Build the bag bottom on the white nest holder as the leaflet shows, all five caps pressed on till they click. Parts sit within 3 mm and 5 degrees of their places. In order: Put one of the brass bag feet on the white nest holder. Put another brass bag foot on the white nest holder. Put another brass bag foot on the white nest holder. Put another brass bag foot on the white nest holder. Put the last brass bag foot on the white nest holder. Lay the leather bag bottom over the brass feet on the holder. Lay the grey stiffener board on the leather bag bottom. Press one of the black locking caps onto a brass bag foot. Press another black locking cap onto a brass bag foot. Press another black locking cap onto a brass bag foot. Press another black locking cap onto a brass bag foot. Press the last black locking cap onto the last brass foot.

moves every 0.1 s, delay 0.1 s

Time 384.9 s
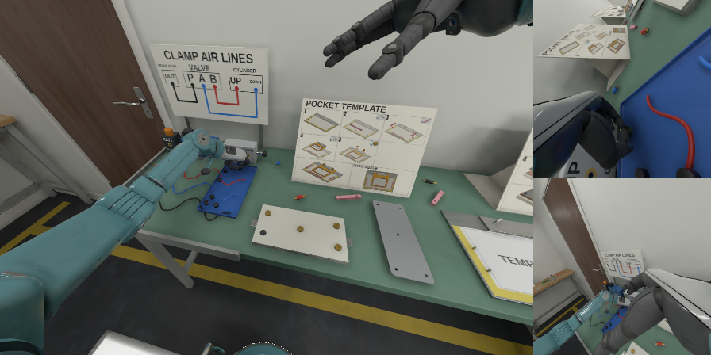C543 R527509321418555486486503599096t515488623i521606624m504606625e609539276 L473618397503594535404512476000t518464605i519448607m506456570e425576310 E513543

Lt500497499m500500497
hold
L500494500
L500483500
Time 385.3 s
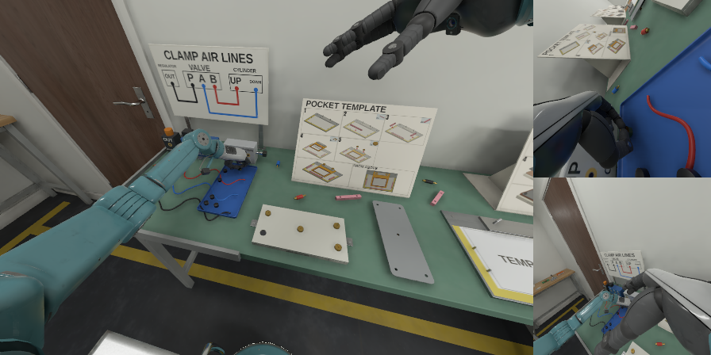C543 R527510321418555486486503599096t515488623i521606624m504606625e609539277 L473617397503594535404512476000t517463606i519448608m507456567e425576310 E513543

L502471493500501500500
L506466481500503500500
L510466470500503500500t501497499i501503498
L513468462500503500500t501496498
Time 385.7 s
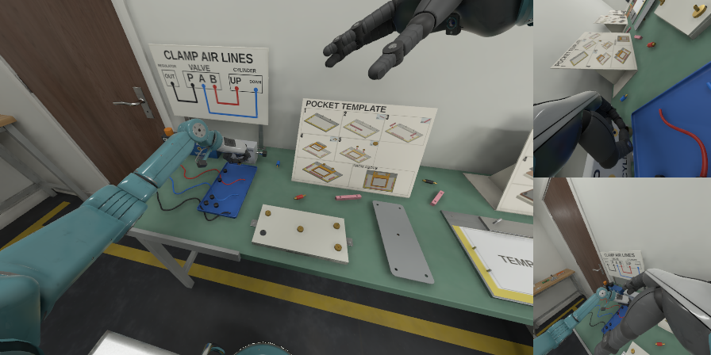C543 R527509321418555486486503599096t515488623i521606624m504606625e609539276 L474605392504593536403512478000t517463606i519448608m507456567e421575309 E513543

L515472457499503500500i501504498m500500499
L516477454499503500500t501495498m500499498
L517483452499503499500i501505497m500500497
L517489451499503499500t501494497m500499498
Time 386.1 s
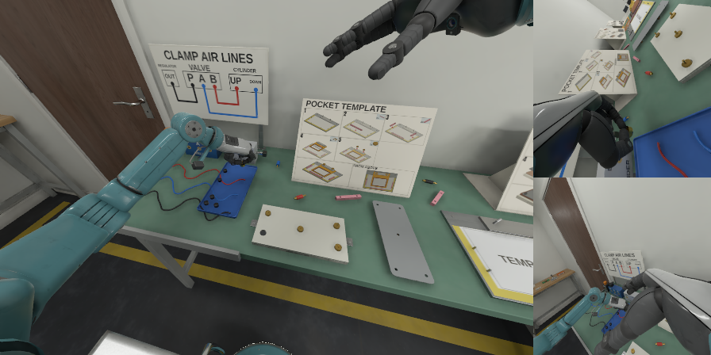C543 R527510321418555486486503599096t515488623i521606624m504606625e609539276 L481593371505593536402512482000t518463606i520448608m507455565e411578304 E513543

L517495450499503500500m500500498
L518500450499503500500i500506496
L518506450499504500500m500500499
L517512451499504500500
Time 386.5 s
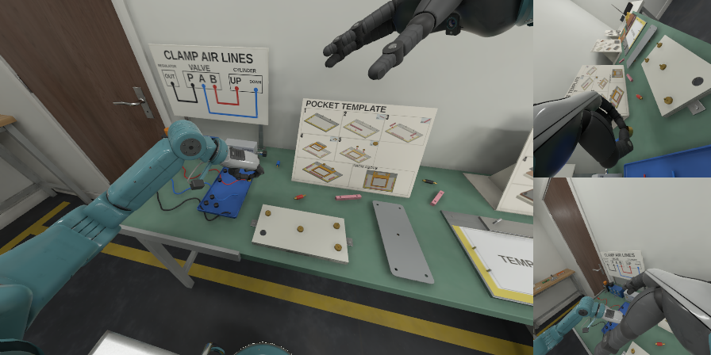C543 R527510321418555486486503599096t515488623i521606624m504606625e609539277 L489593350507593535402512487000t518463606i519448608m507455563e407582299 E513543

L516517453499503500500
L516522455500503499500
L514525460500503499500
L511526467499503500500
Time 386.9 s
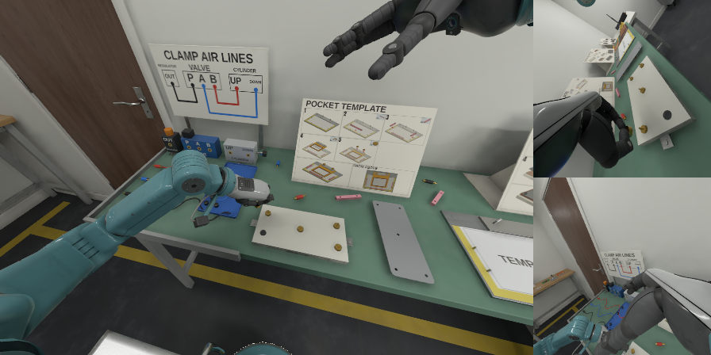C543 R527510321418555486486503599096t515488623i521606624m504606625e609539277 L495602331509593535401513491000t518463606i519448608m507455563e406589291 E513543

L509525476
L506522484500502500500
L503516490
L501508496
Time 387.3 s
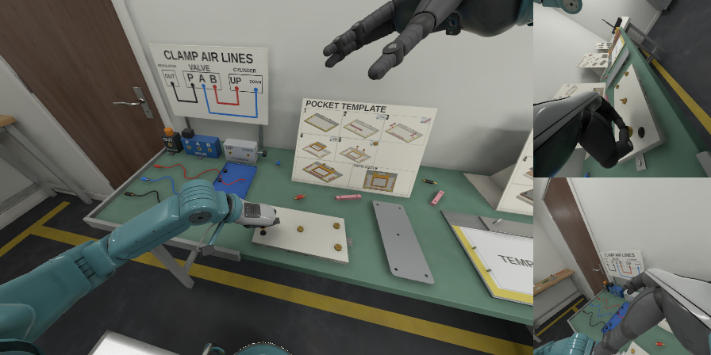C543 R527510321418555486486503599096t515488623i521606624m504606625e609539276 L498610323509593534401512493000t518463606i519448608m507455563e406592287 E513543

hold
hold
hold
L499503500
L499506500
